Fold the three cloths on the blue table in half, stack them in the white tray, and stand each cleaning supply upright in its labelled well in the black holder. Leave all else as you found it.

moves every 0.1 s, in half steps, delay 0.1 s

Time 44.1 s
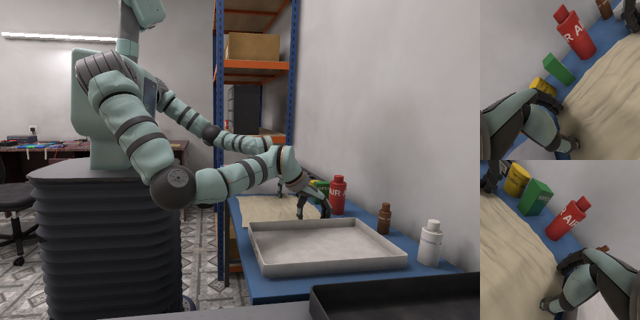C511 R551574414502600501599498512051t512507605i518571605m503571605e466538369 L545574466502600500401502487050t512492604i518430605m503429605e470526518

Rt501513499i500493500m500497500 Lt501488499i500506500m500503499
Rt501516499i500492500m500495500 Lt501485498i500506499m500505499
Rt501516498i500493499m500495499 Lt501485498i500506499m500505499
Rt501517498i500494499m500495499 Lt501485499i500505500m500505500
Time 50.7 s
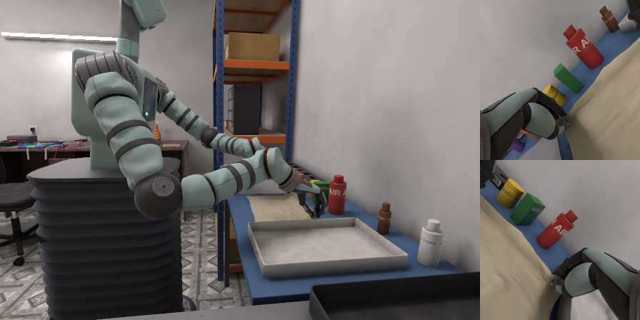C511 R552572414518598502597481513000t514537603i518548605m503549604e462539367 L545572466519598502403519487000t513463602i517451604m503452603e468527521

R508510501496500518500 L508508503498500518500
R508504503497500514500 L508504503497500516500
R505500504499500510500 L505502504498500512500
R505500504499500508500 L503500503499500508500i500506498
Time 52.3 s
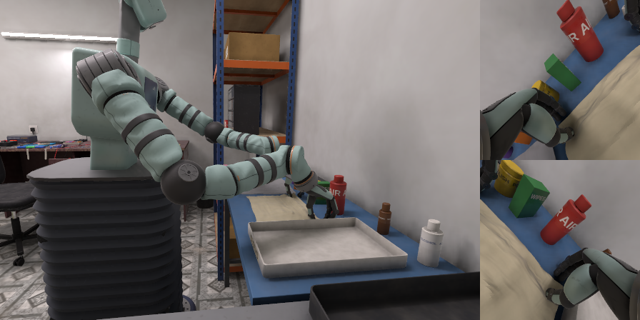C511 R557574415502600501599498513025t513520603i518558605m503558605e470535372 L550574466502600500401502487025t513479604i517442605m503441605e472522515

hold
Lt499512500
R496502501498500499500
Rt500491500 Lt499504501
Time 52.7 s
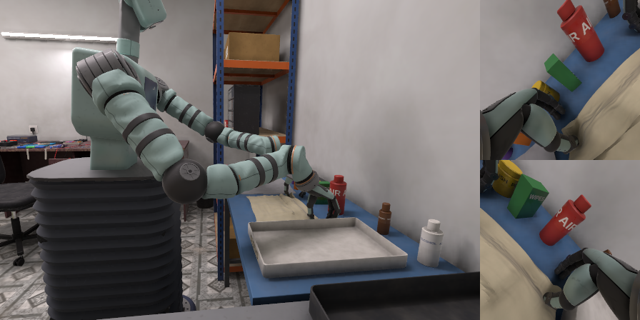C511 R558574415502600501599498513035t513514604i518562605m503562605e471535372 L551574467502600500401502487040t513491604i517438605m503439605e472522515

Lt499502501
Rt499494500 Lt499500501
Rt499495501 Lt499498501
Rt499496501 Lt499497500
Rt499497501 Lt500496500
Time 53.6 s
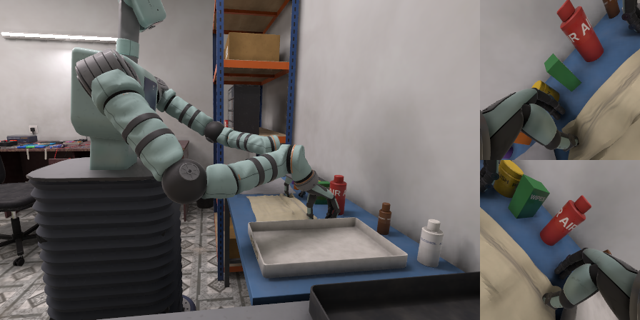C511 R557574415501600500599499513036t513513605i518562605m503562605e471535372 L551574466502600500401502487037t513488605i517438605m503439605e472522515

R489470501501500496500t500501499i500502500m500502500 L491472501t500499499i500497500m500496500
R481468500t500500499i500504500m500503500 L479470499501500498500
R471472499t500500499i500503500 L470472496t500499500i500497500m500497500
R460482499t500496500i500506500m500506500e485504480 L464480494t500505500i500494500m500494500
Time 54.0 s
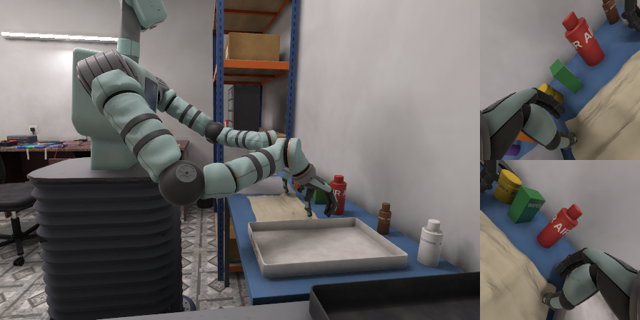C511 R555568415503600501599497513038t513513604i518564605m503564605e469535370 L548569466503600500401503487037t513486604i518436605m503436605e472522518

R456490498t500499500i500502500m500502500 L460490495t500502500i500498500m500498500e490514516
R460498499t500494500i500506500m501506500 L461498495t500507500i500493500m500493500
R466502499t500499500i500501500m501501500 L466502495t500501500i500499500m500499500
R473502499t500495500i500505500m500505500 L474502496t500505500i500495500m500495500
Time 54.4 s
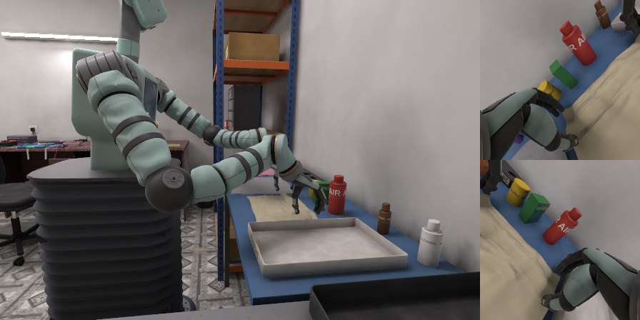C511 R546567415503600501599497513046t513510604i518569605m503569605e465537366 L540567465503600500401503487046t512490604i518431605m503431605e469526521

R479502499i500503500 L482502498
R489500501 L489502501
R496500501m500501500 L496500501
hold
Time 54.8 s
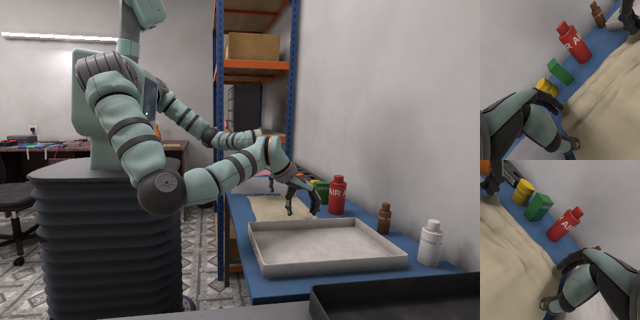C511 R543568414503600501599497513053t512506604i518572605m503572605e461538364 L537568464503600500401503487053t512493604i518428605m503428605e467528522

hold
R497500503 L497500501
R497506503 L496506501
R497512503 L496514501
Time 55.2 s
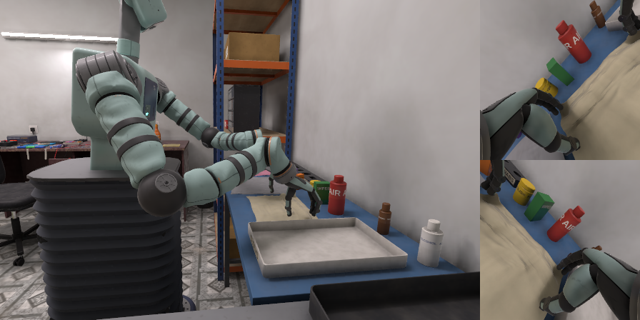C511 R543569414503600501599497513053t513506604i518572605m503572605e461539364 L537569464503600500401503487053t512493604i518428605m503428605e467528522

R496516501 L497518501
R497518501 L497518501
R497516501 L497516501
R497512501 L497512503
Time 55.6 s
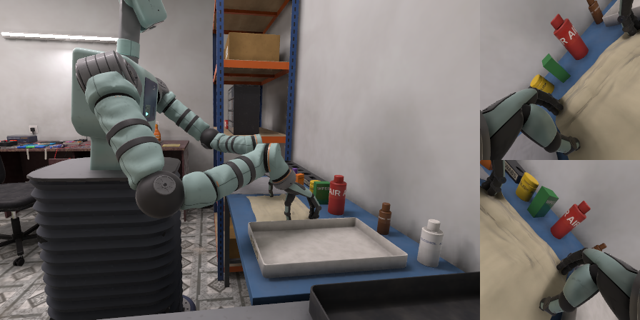C511 R543573414503600501599497513053t513506604i518572605m503572605e460540365 L537573464503600500401503487053t512493604i518428605m503428605e467529521

R497508501 L497508501
hold
L497504501500500500500t501501500m501500500
Rt501503500i500498500m500499500 Lt501499500i500502500m501502500
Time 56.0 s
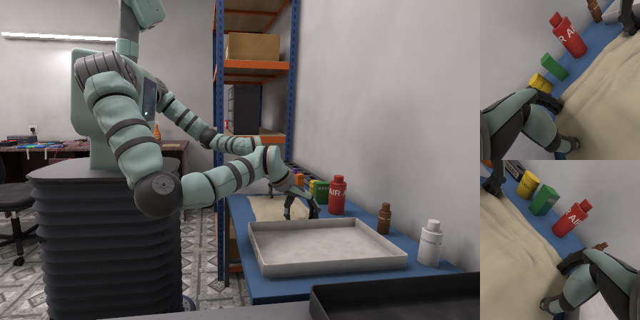C511 R542574414503600501599497513053t512506604i518573605m503573605e460540365 L537574464503600500401503487053t512493604i518427605m503427605e466530521

Rt501508500i500495500m500497500 Li500503500m501503500
Rt501512500i500493500m500496500
Rt501513500i500493500 Lm500503500
Rt501516499i500493500m500495500 Lt500498500i500501500m500501500
Ri500494499m500495499 Lt500493500i500504500m500502500
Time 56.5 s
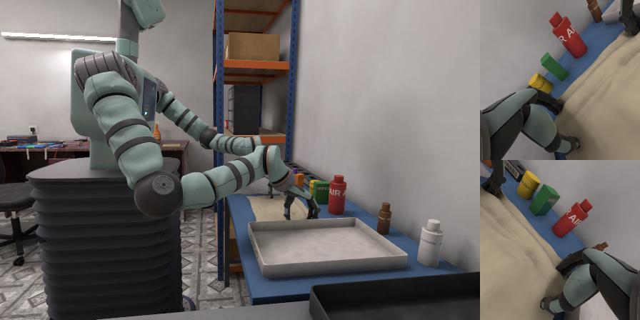C511 R542574414503600501599497513048t512508604i518567605m503570605e460540365 L536574464503600500401503487051t512492604i518429605m504429605e466530521

Rt501513499 Lt501488500i500508500m500503500
Rt501510499m500497500 Lt501484499i500510500m500505500
Rt501509499i500499500 Li500508499
Rt501505500i500502501m500500501 Lt501484498i500507499m500505500
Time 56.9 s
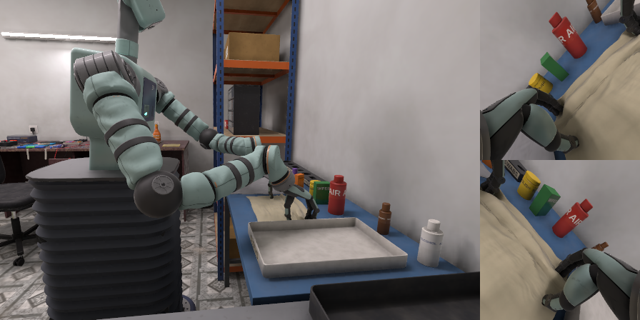C511 R542574414503600501599497513040t512512604i518563605m503566604e460540365 L536574464503600500401503487044t512489604i518434605m504431605e466530521

Rt501502500i500500501 Lt501485498i500506499m500505500
Rt501507500i500497500m500499500 Lt501487498i500503499
Rt501512499i500493499m500497500 L503504503t501488498i500504499m500504499
Rt502516497i500492498m500496499 Lt501492499i500501500
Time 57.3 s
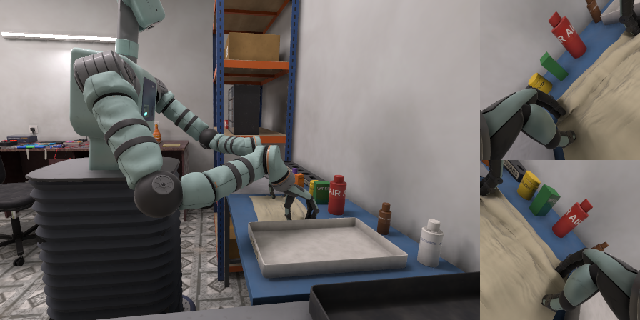C511 R542574415503600501599497513040t512511604i518563605m503565605e460540365 L536574464502600500401502487029t512481604i518442604m504437605e466530521

Rt502517497i500493498 Lt501491499i500502501m500503500
Rt502516497i500494499m500496499
Rm500496500 Lt501493499i500501500
Lt501494499
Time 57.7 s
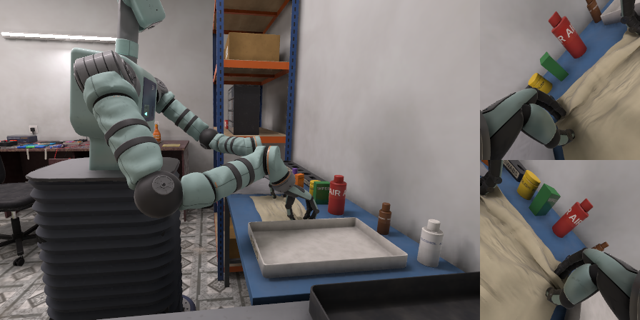C511 R542574414503600501599497513019t514526602i518555604m503561604e460540365 L536574464502600500401502487025t512480604i518444605m504440605e466530521

Rt500500501 Lt501495499i500499500
Rt499497502i500500501 Lt501496500i500498501
Ri500499501 Lt501495499i500499500
Rt499497501
Rt500503499i500496499m500496500 Lt501491499i500503500m500502500
Rt500502499i500497499 Lt502486497i500506499m500503499
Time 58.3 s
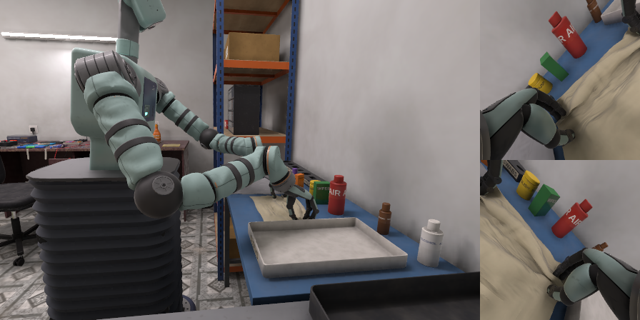C511 R543574414504600501599496513017t513526603i518554605m503559604e460540365 L536574464503600500401502487025t512480604i518444605m504441605e466530521

Rt500506499i500494499m500496500 Lm500503499
Rt500507498i499493498m500496499 Lt502485497i500505499m500503500
Rm500496499 Lm500503500
Rt500505499i499493499m500496500 Li500502499
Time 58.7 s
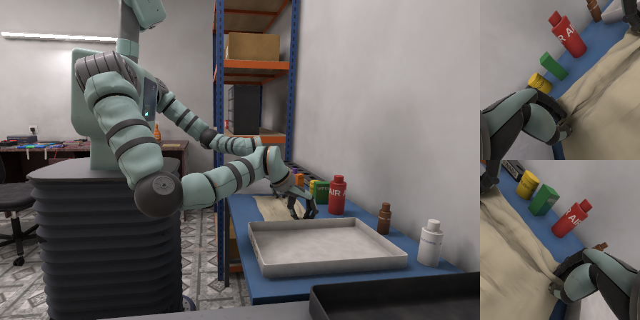C511 R543574414504600501599496513009t513532602i518551604m503555604e460540365 L537575464503600500401503487011t513470602i518449604m504444604e466530521

R496502501i500494499m500497500 Lt500495499i500503499m500503500
hold
R496502501t500503499i500493498m500497499 L496498501t500497499i500503500m500503500
Rm500497500 Lt500497499m500504500
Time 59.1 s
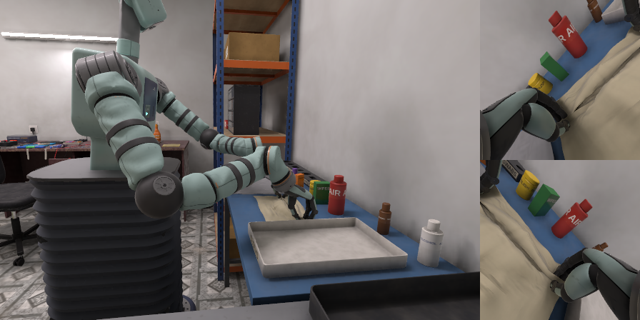C511 R543574415504600501599496513003t513535601i518549604m503552604e460540365 L537575464503600500401503487004t514465601i518451603m504446604e466530521

R496502501t500503499 Lt500497499i500503499
Ri500494498m500498500 Lt500496499i500504499m500503499
Rt501503499i500493498 Lm500503499
Rt501504499m500498499
Lm500503500
Rm500498500 Lt500496499i499504499
hold
Ri499493498m500498500 L497500501t500495499i499505499m500503499
Rt500504499 Lt500495498m500504499
Ri499492498 Lt500494498i500506498
Rm500497499
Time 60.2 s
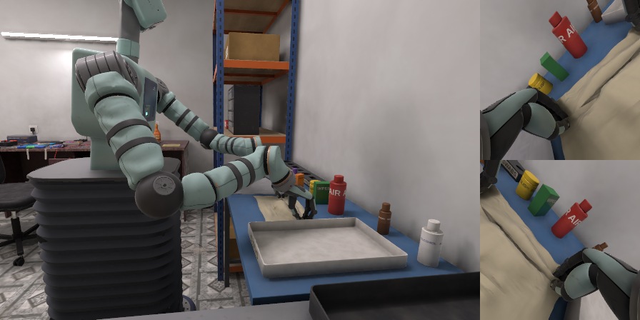C511 R543574415504600501599496513000t513536602i517548605m503549604e460540365 L537575464503600500401503487001t514464602i517452604m504449605e466530521

Rt501505498i500492497
R496502501t501506498i500492497
R496496501 L497494501
R496488501 L495486503
R496478499i499492497m501498500 L495476503m500503499
R496470499499500502500 L497470503e509488505
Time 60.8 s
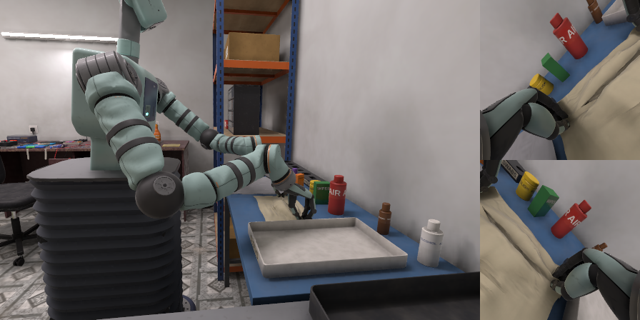C511 R543573414503600501599497513000t513536602i518547605m503548604e460540365 L536573464503600500401503487000t514464602i517452604m504451604e466530521

R497462501 L497462501499500502500
R497452501i500492497m500498499 L495454503
R496446499499500502500 L495444503
R496440499 L495438503
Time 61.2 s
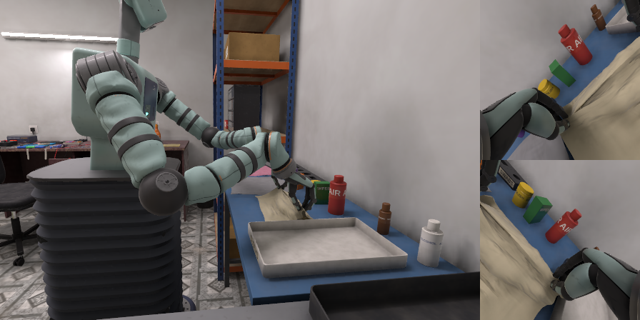C511 R542563414502600501599498513000t513536602i518547605m504547604e463537364 L536563464502600500401502487000t514464602i517452604m504451604e468527523

R497436501499500502500i499492497 L496436501501500503500
R497436501 L496438501
R497438501 L495442503e515480499
R496444499499500502500t501507498 L495444503e519470506
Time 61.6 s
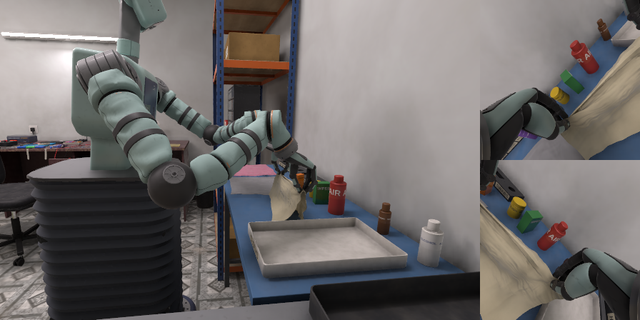C511 R542551414501600500599499513000t513536602i518547605m504547604e466534364 L535551464501600500401501487000t514464602i517452604m504452604e469525522

R496452499 L495452503e520466509
R497462501 L496460501499500502500e517474506
R497468503i500491497 L497470501i500506498
R497476501 L497476501
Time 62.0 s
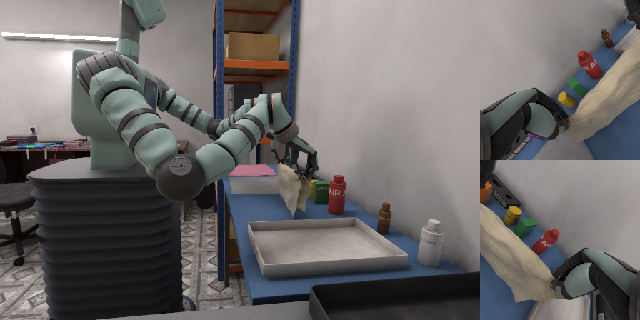C511 R542542414500600500599500513000t513536602i518547605m504547604e470531364 L535542464500600500401500487000t514464602i518452604m504452604e473520523

R497484501 Lt500493498
Rt501508497m500498499 L497494501
Lm500502500
Lt500493497i499507498
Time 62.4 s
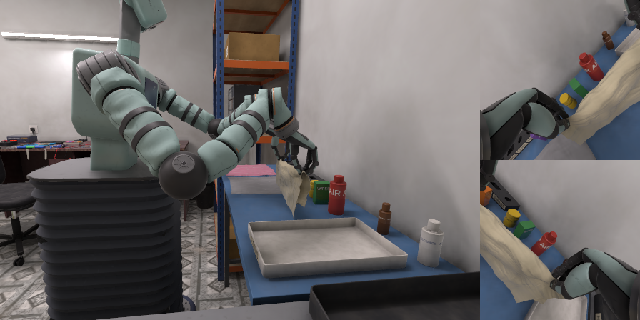C511 R542539414500600500599500513000t513536603i519546605m504547604e472530364 L535540464500600500401500487000t514463603i518452604m504452604e474519523

hold
Lm500502499
Lt500492497i500508497
hold
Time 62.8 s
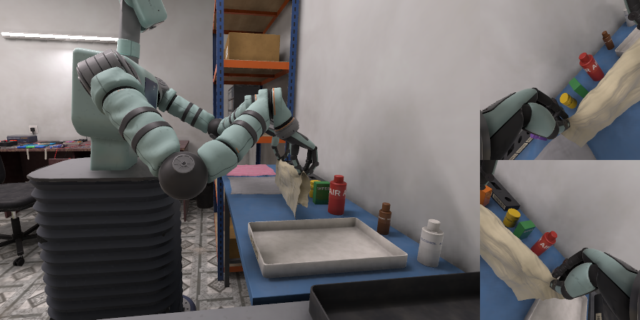C511 R542539414500600500599500513000t513536603i519546605m504547604e472530364 L535540464500600500401500487000t513464603i517452605m504453604e474519523

hold
hold
hold
Lt501492497
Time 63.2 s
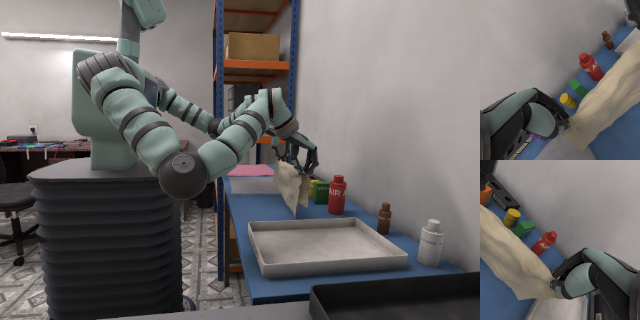C511 R542539414500600500599500513000t513536603i519546605m504547604e472530364 L535540464500600500401500487000t513464603i518453605m504453604e474519523

hold
hold
hold
Re503494497
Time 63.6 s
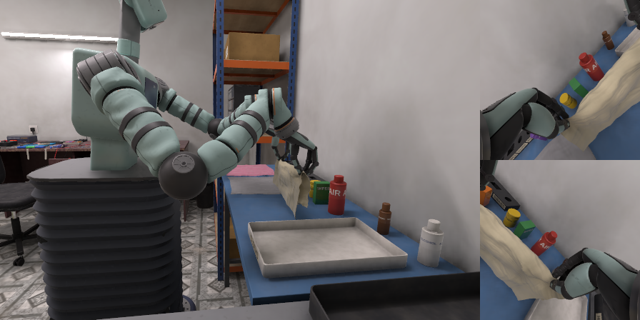C511 R542539414500600500599500513000t513536603i519546605m504547604e472530364 L535540464500600500401500487000t513464603i518453605m504453604e474519523

Re509468473
Re517436451
Re520420446
Re520416452
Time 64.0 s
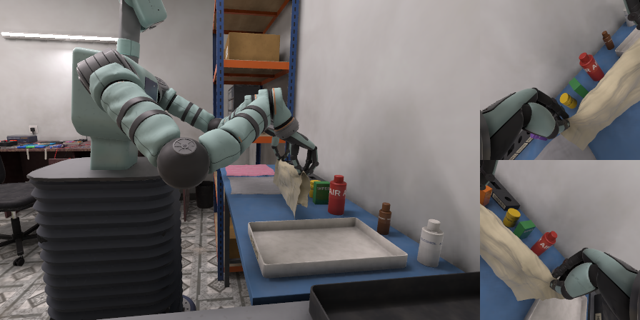C511 R542540414500600500599500513000t513536603i519546605m504547604e473523358 L535540464500600500401500487000t513464603i518453605m504453604e474518523

Re519414462
Re518414472
R497496501e517418480
Re512446489
